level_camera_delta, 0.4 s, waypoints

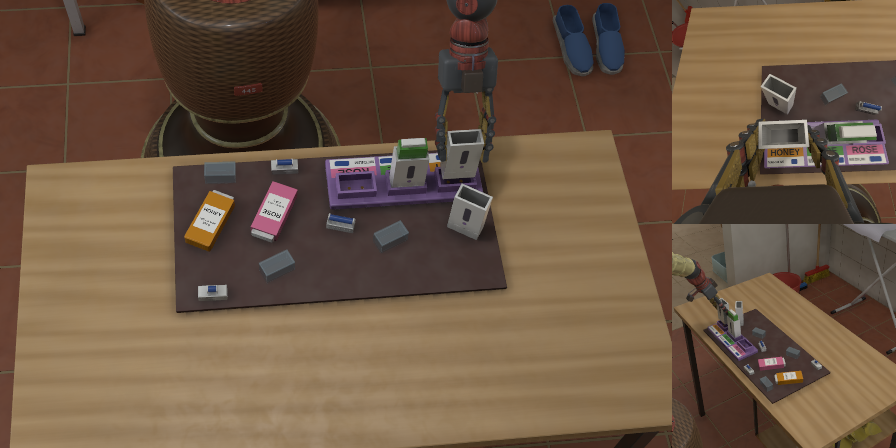R 279 1487 1032, 5 89 -46, -99 0 -10, 58. Camera 2442, 3 86 51, 100 -4 0

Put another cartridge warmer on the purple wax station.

R500504501500500500491
